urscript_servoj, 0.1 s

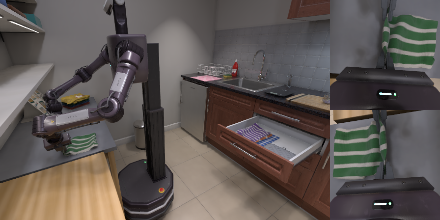R joints 52 23 -75 67 -59 -2 29, 492 -2 817, -7 51 -86, 100 5 -5, 6. L joints 32 31 -40 71 -74 -16 13, 484 117 817, -2 -52 -86, -100 -4 5, 4. Torso joints 813. Base. Camera 302 1032 1356, -41 -82 -39, -89 45 -2
servoj([0.9102, 0.4015, -1.3148, 1.1635, -1.0343, -0.0352, 0.5002]) # right
rq_move(241) # right
servoj([0.5535, 0.5340, -0.6922, 1.2384, -1.2915, -0.2875, 0.2343]) # left
rq_move(246) # left
set_torso([0.813])
set_base([0.000, 0.000, 0.0000])

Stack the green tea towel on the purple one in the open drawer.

servoj([0.8878, 0.4721, -1.3001, 1.3107, -1.0002, -0.1003, 0.5192]) # right
rq_move(246) # right
servoj([0.4807, 0.5922, -0.6601, 1.3996, -1.2517, -0.3168, 0.2717]) # left
rq_move(255) # left
set_base([0.000, 0.000, -0.0003])
